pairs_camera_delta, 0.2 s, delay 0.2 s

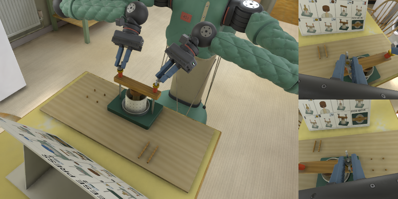R -111 -135 832, -31 95 -3, -94 -30 19, 16. L 43 -80 768, -71 70 7, -55 -61 57, 16. Base. Camera 704, 9 -72 -69

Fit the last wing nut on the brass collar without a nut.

R: position x=+0 y=+1 z=+1 rotation rx=+0.2 ry=+0.1 rz=-0.1 grip=-7 | L: position x=-10 y=+3 z=+4 rotation rx=+0.0 ry=-0.8 rz=-0.5 grip=-7 | base forward=+0 left=+0 turn_left=+0.0
